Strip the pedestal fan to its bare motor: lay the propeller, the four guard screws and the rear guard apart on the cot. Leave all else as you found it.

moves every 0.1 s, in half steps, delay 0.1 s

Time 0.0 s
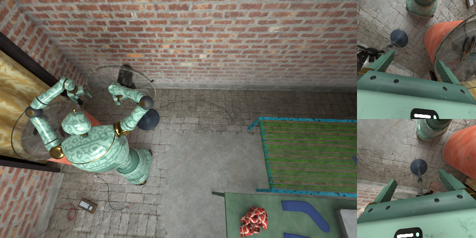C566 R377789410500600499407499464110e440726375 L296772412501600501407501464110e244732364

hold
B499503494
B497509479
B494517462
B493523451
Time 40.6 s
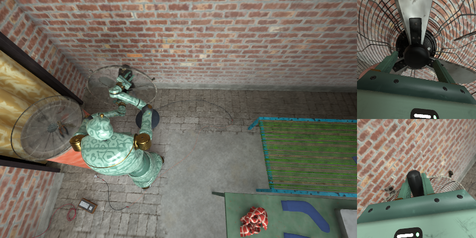C566 R392758463550505587573552455026e422797399 L347831467493501600598482507092e285815387

R481524513 L500498500495502592500
R482526514498500499500 L498500499492500586500e509460521
R485524514498498499500 L496500502481494553500
R486522512497498500500 L496504505471488516500
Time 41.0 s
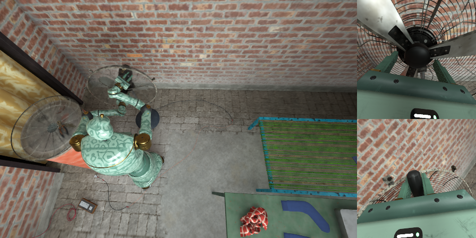C566 R388762466550505587573551455026e420797399 L348831467493502600592540506092e286809391

R493514507 L496506505468484499500
L496508502468482496500
L496508502467482498500
L496506505467482498500
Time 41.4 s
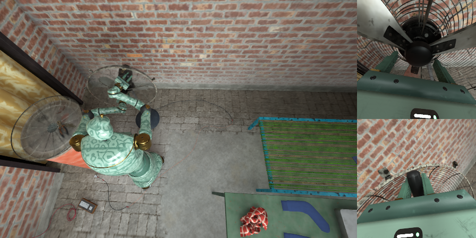C566 R386766468549506587573551455026e419797399 L346833469480526594588547505092e291807393

L497504508468482496500
L496506509468482496500
L493506512468482499500
L496504512471484499500
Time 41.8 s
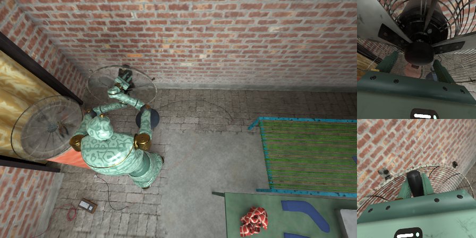C566 R387766468549506587573551455026e419797399 L345834471469549582588547505092e299805395

L500502507481490499500
hold
hold
hold
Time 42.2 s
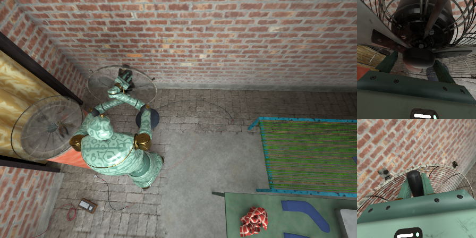C566 R387766468549506587573551455026e419797399 L345835472465558573588547505092e303804395

hold
hold
L498500499
hold
hold
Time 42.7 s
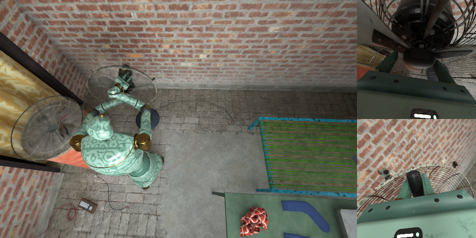C566 R387766468549506587573551455026e419797399 L345835472465558574588547505092e302804395

hold
L503502500501496496474
L502504501500492493500
L500500500501494496500
hold
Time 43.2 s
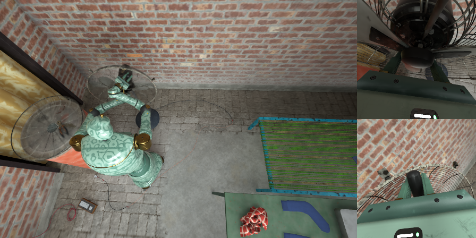C566 R387766468549506587573551455026e419797399 L346836472465559573589544507072e303805395

hold
L497500500502498501492
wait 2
R494500508497496498500 L500498500
R490502517496494495500
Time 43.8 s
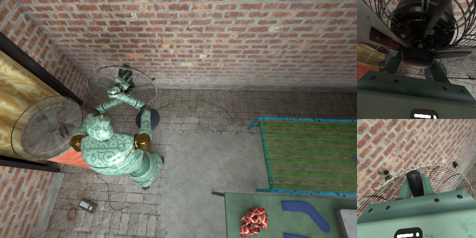C566 R386766468549506587574551455026e420797399 L346836472465559573589544507072e303805395

R489504522495494494500
R488506521494494495500
R488504521494492495500
R488502521494492495500e504476505
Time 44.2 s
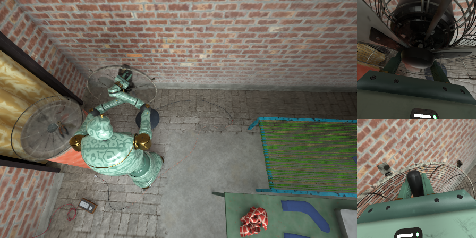C566 R384767473545508589578546457026e420794400 L346836472465559573589544507072e303805395

R490504520492494497500
R493504520493496500500
R494504518493496500500
R495502516493496500500
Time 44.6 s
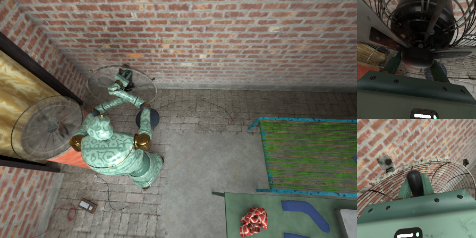C566 R382768478542512590580542457026e419790400 L346836472465559573589544507072e303804395

R499502509
hold
hold
hold
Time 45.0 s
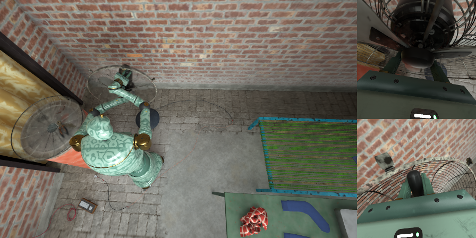C566 R381769480540514590581541457026e419789400 L346836472465559573589544507072e303804395

R500498497
R498498493
R498500493
R499500494
R500502497
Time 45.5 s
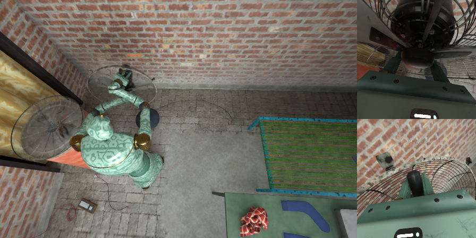C566 R381769479540514590581541457026e419789400 L346836472465559573589544507072e303804395

R498502499
R497504500
R498504503
hold
